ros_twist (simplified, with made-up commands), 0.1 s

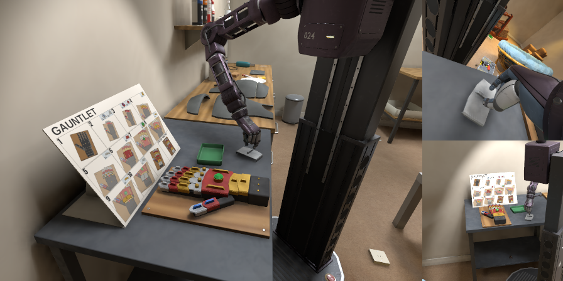R 168 -167 47, 0 0 -100, -29 96 0, 11, tips 12 22 104, 13 56 105, 6 37 62, -8 33 55, -18 33 50. Base. Camera 725 403 478, -48 -74 -47, -84 54 2

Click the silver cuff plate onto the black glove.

twist: {linear: {x: 0.002, y: 0.006, z: -0.036}, angular: {x: 0.00, y: 0.00, z: 0.00}}
gripper: {position: 0.010}
thumb: {thumb_x: 0.000, thumb_y: 0.026, thumb_z: 0.003}
index: {index_x: 0.000, index_y: -0.029, index_z: 0.000}
middle: {middle_x: 0.000, middle_y: 0.000, middle_z: 0.000}
ring: {ring_x: 0.000, ring_y: 0.000, ring_z: 0.000}
little: {little_x: 0.000, little_y: 0.000, little_z: 0.000}
cmd_vel: {linear: {x: 0.000, y: 0.000}, angular: {z: 0.00}}
